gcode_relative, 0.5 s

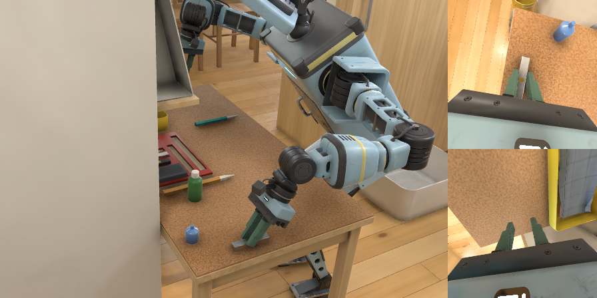R 517 -181 129, 21 -2 -98, 95 24 20, 35. L 511 629 23, 51 9 -85, 19 -98 1, 18. Base. Camera 845 1503 796, -25 -83 -50, -96 26 4

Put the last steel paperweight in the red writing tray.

T2 G91 G1 X-2.6 Y-1.5 Z18.6 A0.0 B0.0 C0.0 S0.0
